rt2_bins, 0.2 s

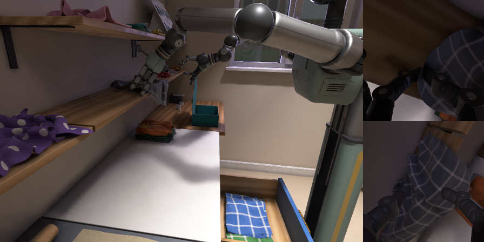R 688 -192 1163, 94 1 -34, -29 -51 -81, 45, tips 0 -32 145, 23 102 129, 0 30 146, -23 100 131. L 815 173 1130, 66 1 -75, 30 -92 25, 0, tips 0 8 144, 23 -77 145, 0 -5 147, -23 -83 144. Base. Camera 467 1028 1268, 17 -93 -32, -98 -19 2

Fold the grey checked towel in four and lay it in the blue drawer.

0 128 128 128 128 128 128 165 128 128 128 128 128 128 128 128 128 128 128 128 128 134 127 132 131 124 255 128 128 128 128 128 128 128 128 128 128 128 128 128 128 128
